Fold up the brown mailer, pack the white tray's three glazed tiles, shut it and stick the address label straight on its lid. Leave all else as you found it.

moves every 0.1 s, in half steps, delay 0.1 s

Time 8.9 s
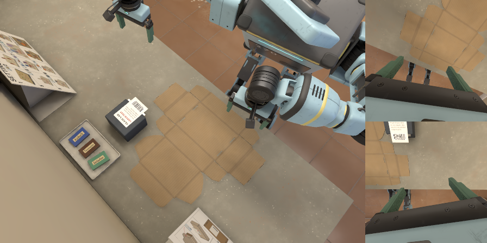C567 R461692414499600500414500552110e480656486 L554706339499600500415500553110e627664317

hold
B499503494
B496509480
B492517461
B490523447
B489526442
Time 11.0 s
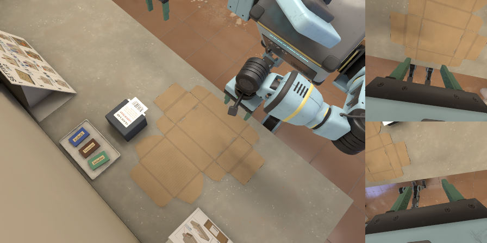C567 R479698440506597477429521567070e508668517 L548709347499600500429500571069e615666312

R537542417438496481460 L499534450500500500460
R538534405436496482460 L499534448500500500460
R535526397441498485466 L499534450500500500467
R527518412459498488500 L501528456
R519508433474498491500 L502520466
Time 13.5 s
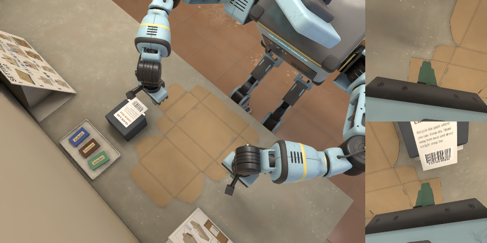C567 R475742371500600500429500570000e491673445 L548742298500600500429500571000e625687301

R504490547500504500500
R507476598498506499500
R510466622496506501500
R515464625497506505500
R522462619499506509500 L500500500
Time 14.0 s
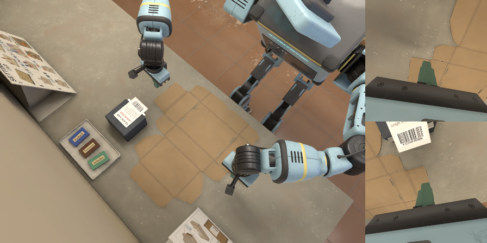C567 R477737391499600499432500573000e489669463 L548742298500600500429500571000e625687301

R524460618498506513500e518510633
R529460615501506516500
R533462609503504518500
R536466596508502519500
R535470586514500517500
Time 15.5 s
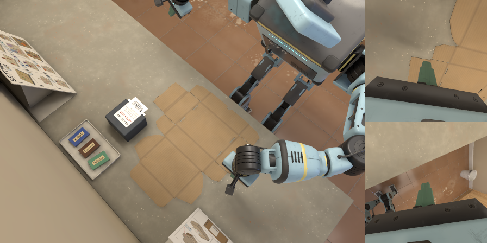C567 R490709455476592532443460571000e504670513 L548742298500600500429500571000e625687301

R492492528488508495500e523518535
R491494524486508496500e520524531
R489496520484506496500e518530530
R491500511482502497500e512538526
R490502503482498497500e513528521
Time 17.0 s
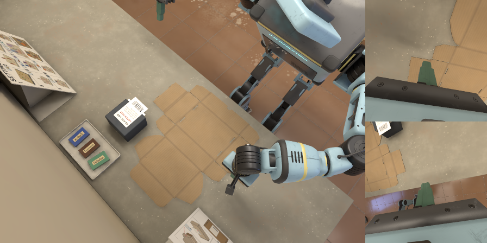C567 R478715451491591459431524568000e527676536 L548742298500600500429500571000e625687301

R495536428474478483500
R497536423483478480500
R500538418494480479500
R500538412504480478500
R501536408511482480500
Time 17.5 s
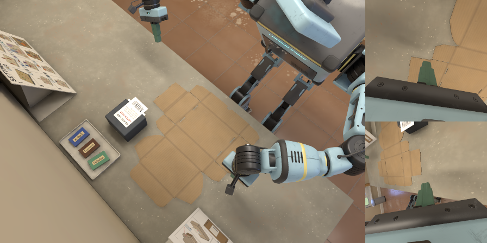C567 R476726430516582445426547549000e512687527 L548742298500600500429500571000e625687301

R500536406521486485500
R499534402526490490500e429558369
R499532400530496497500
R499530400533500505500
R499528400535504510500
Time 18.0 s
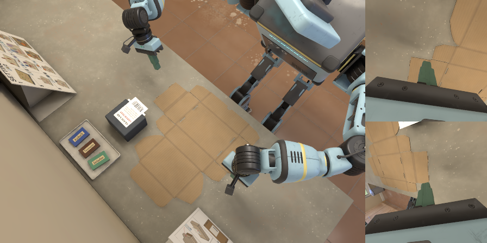C567 R476735404530589467426544552000e491703494 L548742298500600500429500571000e625687301

R497526401534508517500
R497522403532510522500
R499518406529512527500
R498512411524514530500
R497506421518512530500
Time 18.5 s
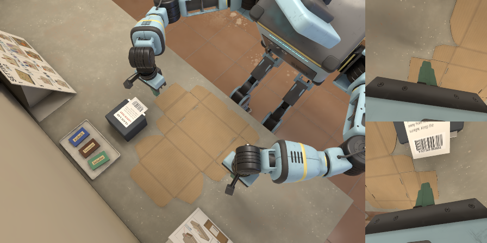C567 R476741378512599494427513567000e487704457 L548742298500600500429500571000e625687301

R499502454510506520500
hold
hold
hold
R500522494 L496520499
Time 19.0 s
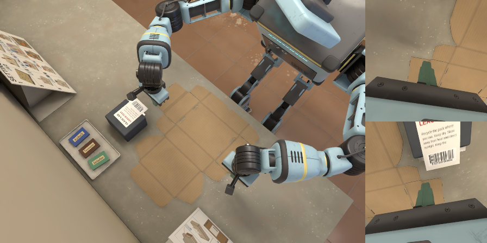C567 R475741370500600500429500570000e489702444 L548742298500600500429500571000e625687301

R499544490e503514497 L491542499
R496568487500502500500e505520496 L489564497499500498500
R494574487e507530496 L486570496
R497572490e508534491 L489566497
R498556492e506524494 L491550499500500500500
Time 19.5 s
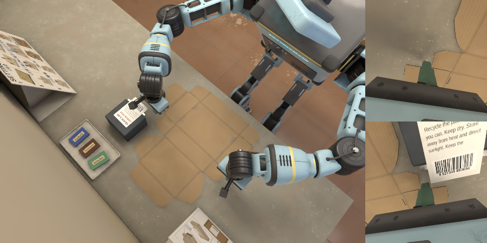C567 R474756367500600500429500571000e490707442 L545756298501600500429500571000e622693303

R500536494 L494532502
R503520495 L495520504
R506508494 L494508506
R512508490 L490506509
R513506488 L487506512
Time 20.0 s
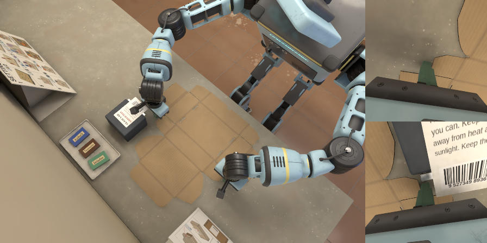C567 R474762366499600500429499571000e492710441 L544761298501600500429501570000e620697304

R514502485 L487502512
R511488488 L489486512
R511470488 L489470512
R517458486 L486458515
R520460483 L483460520
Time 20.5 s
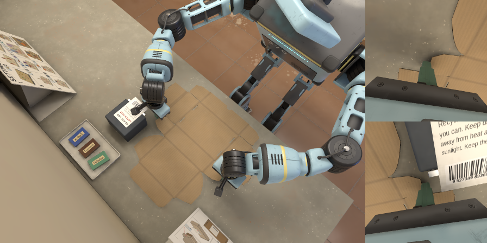C567 R476759364499600501430498571000e492709439 L542758299502600499429502570000e618695305

R521466481 L479466521
R521474479 L480476523
R518486484 L484486517
R510498491 L493498511
R497512503 L504512499
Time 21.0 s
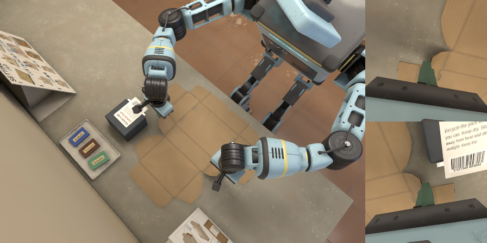C567 R479751362499600501430499571000e492705436 L539750302501600499429502570000e616691306

R488522514497498497500 L515522487
R482534518494500494500 L520534483506500505500
R482538518491500492500 L518538484509500510500
R490534509491500492500 L510532491509500510500
R500522500493500492500 L502522499506500506500
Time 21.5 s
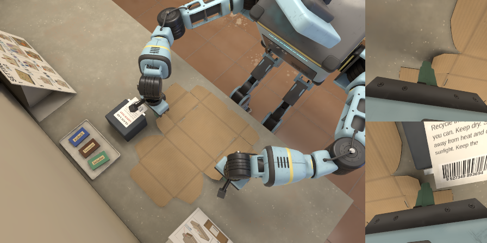C567 R475758366503600496429505571000e491709441 L543757298497600504429495570000e621695303

R502512499496500495500 L499512502503500503500
L500504500502500501500
hold
hold
R506500494498500499500 L493502504501500502500
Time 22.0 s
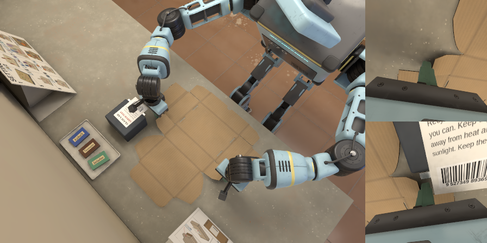C567 R475761365506600494430509570000e491711443 L543759299494600506429491570000e623697302

R511498488497500497500 L488500508504500505500
R515484487491500490500e498494501 L485484513509500510500e505494496
R518468484485500484500 L482468516515500516500
R525462478479498479500 L476462524521500521500
R529466472476498476500 L471466530523500522500
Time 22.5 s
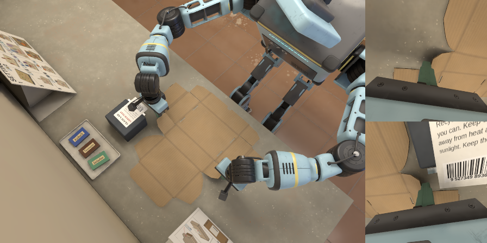C567 R478756363514598485431520569000e491711444 L540755301486598514430480569000e624697302

R532472469478500477500 L468472533522502523500
R530476470482500482500 L468476531518500519500
R532488469488500487500 L468488533515500514500
R532502469491500490500 L468502533509500508500
R537510464 L463512536
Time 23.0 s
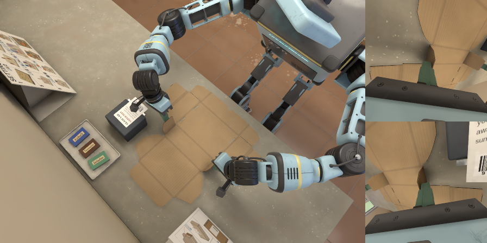C567 R487750354530591470436542564000e491713444 L532749309470591530436458564000e626699301

R542516458 L458516542
R538528461502500501500 L462528539498500501500
R534540467e512508471 L468538533498500499500
R524536476e509508483 L477536522
R514524485 L484528515
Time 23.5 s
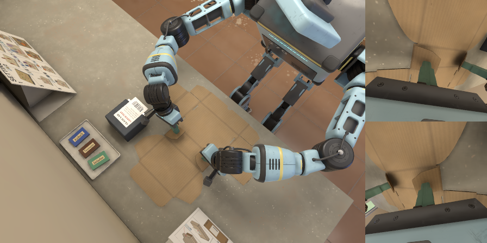C567 R496757345530590470436543564000e495716437 L522756319471591530436458564000e617703306

R508514493 L492514509
R502504499501500502500 L499504502
R497482503504500505500 L503482497495500497500
R490460509509500510500 L508460491491500490500
R479442521518500518500 L521440479484500482500
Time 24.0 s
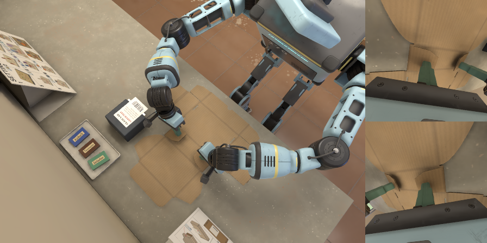C567 R497757344528592472435540565000e495716435 L521756320472592528435461565000e614703308

R466434533524500524500 L532432467478500477500
R455436543525500526500 L545434455473500475500e496430501
R454450556524500524500 L555450454473500475500
R484476572518500518500 L573478486482500482500
R521502590509500510500 L591502522493500490500
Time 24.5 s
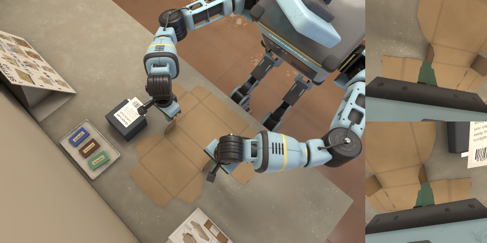C567 R488742355508599491430512570000e493703434 L533741311492599508430489570000e614688308

R541516598506500505500e474514592 L598514541496500495500
R544516604506500505500 L602514546496500495500
R544516604505500503500 L602516546496500495500
R544516602505500503500 L602516546498500494500
R542516596505500503500 L595516544498500494500e566498482
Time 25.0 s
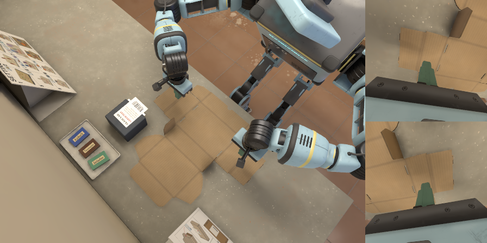C567 R498745382503600496429505571000e487706456 L559744321496600502429496571000e634687298

R540514588505500503500e499500573 L589514540498500494500e557494487
R534512575504500501500e502494562 L576512535499500496500
R526508559502500501500 L559508528499500496500
R516510537 L537508518
hold
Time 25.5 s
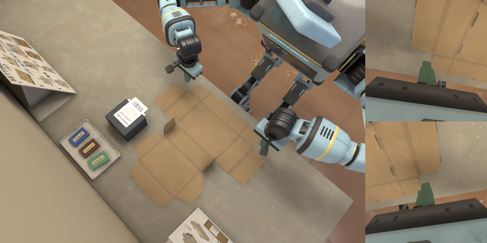C567 R507748402500600499429500571000e487706475 L580747330500600500429500571000e648686295

L500500500500500500500
hold
R502500499
hold
R504512499 L501512502
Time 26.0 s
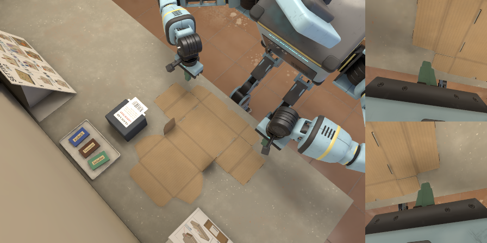C567 R507748403500600499429500571000e487706476 L580747330500600500429500571000e649686295

R510536499 L500536508
R514554498 L499556511
R516560497 L498562513500502500500
R514552498 L497552511
R510534497500502500500 L498534507
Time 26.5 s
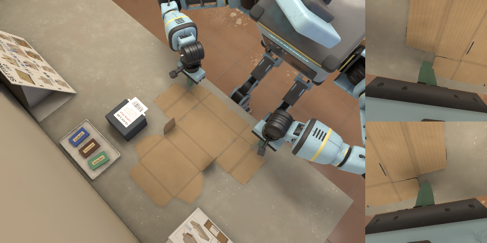C567 R511760402500600500429500571000e488711476 L580759333501600500430500571000e647692295

R507518496 L495516506
R508508491 L492506507e490496501
R511508488 L489506512
R512506486 L488506514
R513498488 L487496512
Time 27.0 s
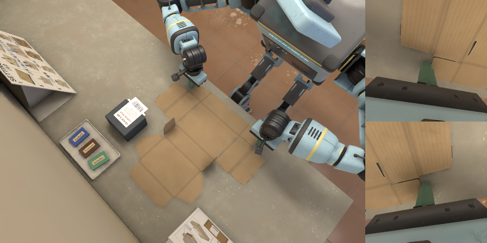C567 R512762401499600500430499571000e489713474 L579761334500600499429501571000e644693296

R512482490 L488480510
R513464488 L487464512
R516458485497498497500 L484458517
R519464482e495480476 L483462520
R521472479e497486476 L479468521
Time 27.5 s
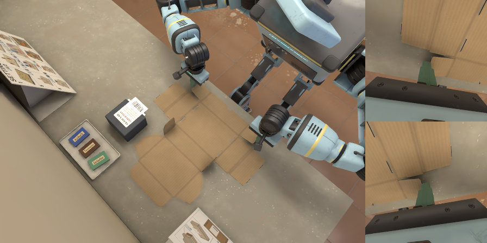C567 R514755400499600501430498571000e488712471 L577754336501600498430502571000e642690296

R519480482 L481480520
R515492487 L488492514
R505504496 L497504503
R492516509 L510516491
R484528515496498495500 L518528484506500505500
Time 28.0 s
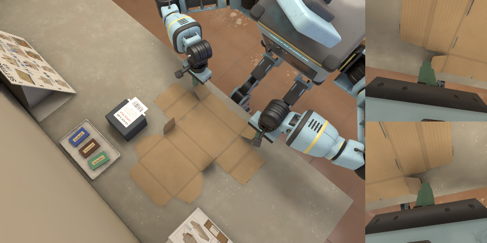C567 R515751398499600501430499571000e487709467 L576750337501600499430501571000e640688297

R482538518494500494500 L519536482509500508500
R486536515491500492500 L515536487509500508500
R494528506491500492500 L505528496507500508500
R500518500494500494500 L498518501506500506500
R501508498497500497500 L498508501
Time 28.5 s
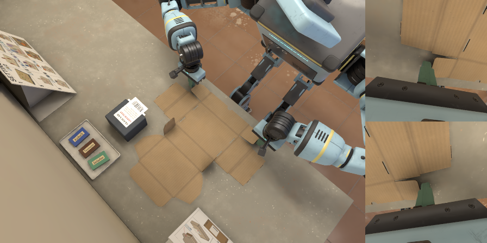C567 R512760401505600495430507571000e489712478 L579759334495600505430492571000e649694295

hold
hold
hold
R505500496498500499500 L495500504501500502500
R512498490494500495500 L488498508503500503500
R514484485491500490500 L485484511509502510500
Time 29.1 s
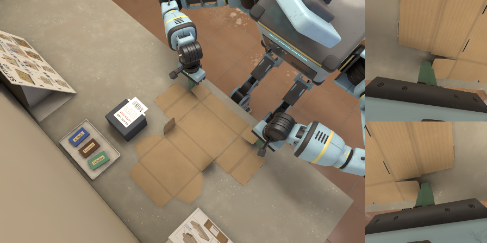C567 R513760400507600493430510570000e489712478 L578759335493600507430490571000e649695295

R516468483485500484500 L482468516515500516500e520494498
R524462476478500477500 L477464522521500521500e525498499
R530466474476498476500 L473466527524500524500e529502498
R533474471478498477500 L470472530523500522500e516510499
R530478470484500482500 L468476531518500519500e502514501
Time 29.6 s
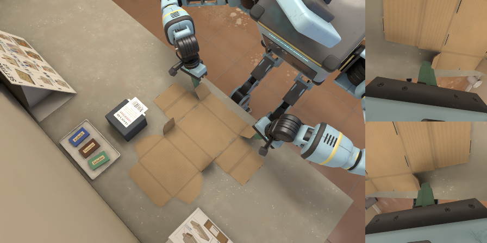C567 R518752395523595477433533567000e489712482 L573752340478595523434468568000e654694294

R530488468488500487500 L468488531512500513500e488512502
R532502467491500490500 L468502533509500508500e475510501
R537512464 L464512538506500505500e457512505
R542516460 L460516541e444510509
R538526461501500502500 L463528536499500498500
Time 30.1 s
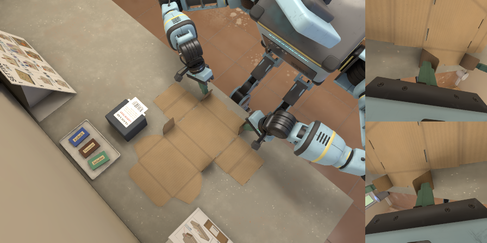C567 R527752386531590469437544564000e489715477 L563750349469590531437456564000e650697295

R532538467 L468540533498500499500
R524536476501500502500 L476536524498500499500
R516524485 L486526515
R508514493 L494514508
R502504499 L499502502
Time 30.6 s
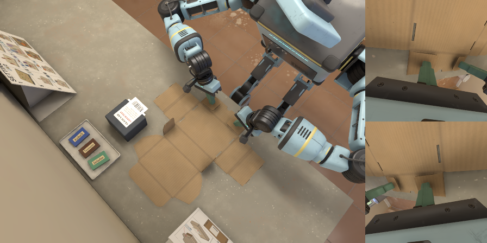C567 R534759379530591470436542564000e491721467 L557758356471591530437458565000e638701297

R497482503505500503500 L503482497497500497500
R490460509509500510500e490468480 L508460491491500492500
R479442519516500518500e484450476 L518440478483500484500
R468434533523500522500 L532434467476500476500
R455438545527500525500 L543436456473500475500e497426503
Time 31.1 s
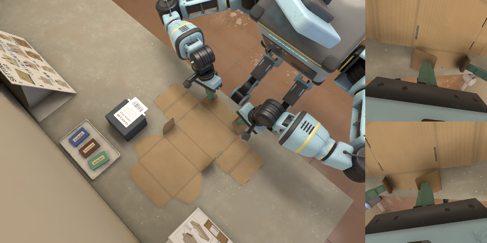C567 R531750382521595478433530567000e489715464 L560749353479595521433470568000e636695297

R456448547525496526540 L544446447475496474540
R501460518515478521540 L509464449486478481540
R552474484505456515540 L467482454495456489540
R577484466500442513529 L444490454500442492540
R581492465499438511500e518468409 L438492454500438494540
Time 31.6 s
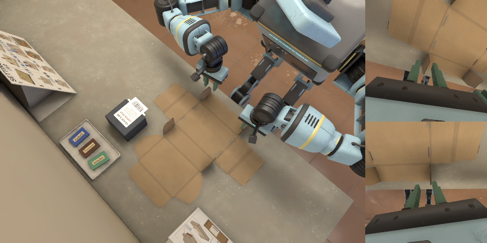C567 R532739386505600493416508553037e488704454 L561739340493600506416491554036e634682299

R581500465499436511500e520464414 L436494455499434496540
R579506465499432511500 L436494455499432496500
R575512466499432509500 L437496452499432496500
R573516465500432508500 L437498450499432496500e453492525
R573520465501432510500 L435498451499432496500e448494528
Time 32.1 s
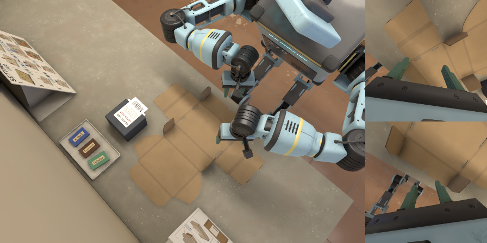C567 R553740376499600493400498494045e494699430 L544737328496600503400496494083e622681304

R572522468501432510500 L437498452499432496500e445498532
R568522469501436510500 L442502453499436496500
R562520471500442508500 L447504458497442497500
R551518476502452506500 L456504465497452497500
R538516482501464504500 L467504473498464499500
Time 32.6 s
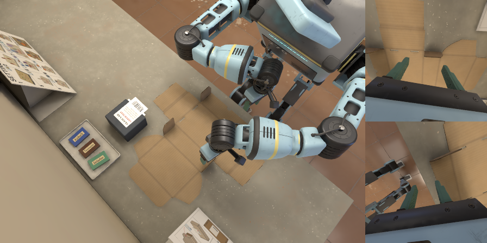C567 R571745368493600493421490439045e508700411 L529737316499600501420500440083e608681313

R522508491501480502500 L481504485498480499500
L494502494
hold
hold
R505510488 L506546494501502502500
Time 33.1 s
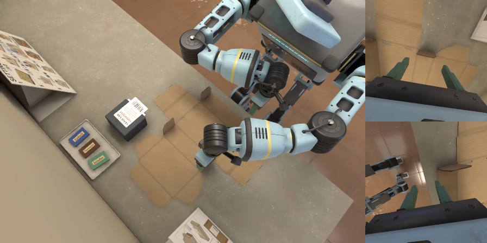C567 R575747366493599493430490430045e512700406 L525738313500600500429500430083e602682317

R509522476500502500500 L511592488
R512526469500502500500 L510602491
R508522472 L503582497
R499514477 L500558500
R488506483 L500538500
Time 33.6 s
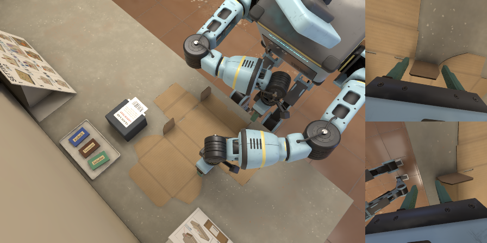C567 R577752360492599493429490430045e515703403 L527758311500600500428500430083e604692315

R483492484498502501500 L500518500
R480482483497502503500
R473478475497500503500
R467476468497500503500e491474505
R462476464495502506500
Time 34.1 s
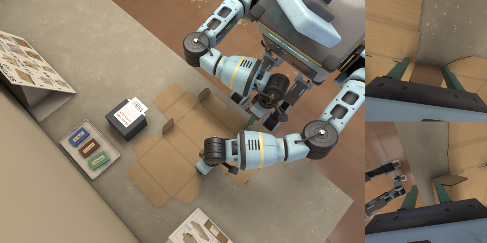C567 R573749355491599491429488431044e515701404 L527761311500600500428500430083e603694315

R458480458494502506500
R455492455494500506500
R452502454494500506500
R453516456495500506500
R462522466497500503500
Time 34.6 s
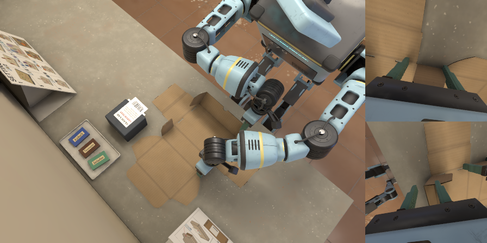C567 R562745345486598486430480432045e514696404 L527761311500600500428500430083e603694315

R495510497502500499500
R528496531505500496500
R549496552506500494500
R547504559506500492500e497506503
R505520557e479512521
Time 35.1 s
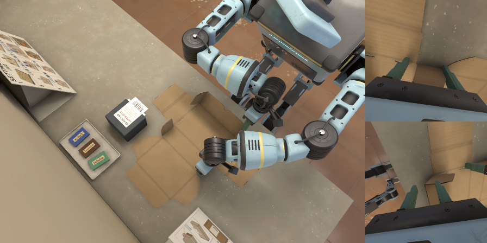C567 R566745349487598487430482431045e514697404 L527761311500600500428500430084e603694315

R456532547498502501500e457516544
R444542530491502505500e454520549
R455540510483500505497
R465514490475500506500
R468486478468502506496
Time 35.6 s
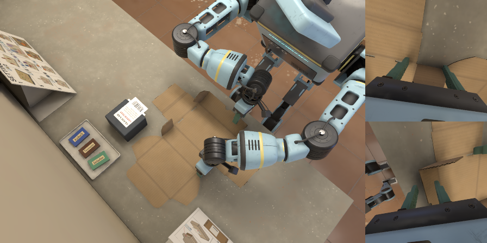C567 R557753357485597479430475434042e505701414 L527761311500600500428500430084e604694315

R470478471472502492500
R470484471484500476497
R474500477497494461500
R485512484506488452500
R493516490511488455500
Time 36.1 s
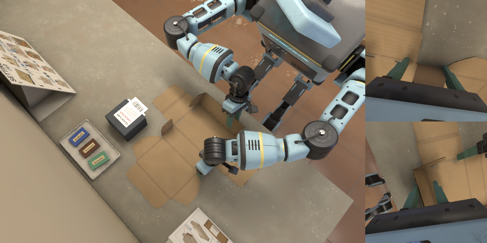C567 R551750351504593465426479436035e497704425 L527761311499600500428500430084e603694315

R498512492514488464464
R499508496509492481500
hold
R498502499501500498500
hold
